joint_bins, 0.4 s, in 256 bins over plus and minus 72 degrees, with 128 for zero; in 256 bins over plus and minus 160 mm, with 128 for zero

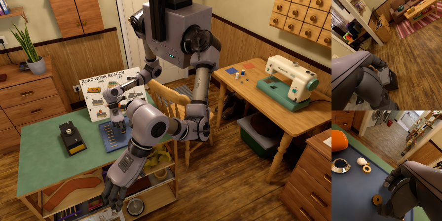R joints -16 6 107 42 -80 -75, 300 -201 62, 0 0 -100, 27 96 0, 39, tips 15 20 124, 23 74 126, 5 74 125, -11 40 66, -27 38 60. L joints 41 28 99 29 -102 4, 592 424 470, 0 0 -100, -100 0 0, 96, tips 15 12 123, 26 -105 124, 5 -106 125, -16 -106 122, -40 -102 103. Torso joints 735. Base. Camera 708 785 1050, -47 -60 -65, -76 65 -5

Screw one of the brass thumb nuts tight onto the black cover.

131 127 115 130 135 121 105 128 128 128 128 128 128 128 128 128 128 128 128 128 128 128 128 128 128 128 128 128 255 128 128 128 128 128 128 128 128 128 128 128 128 128 128 128 128 128 128 128
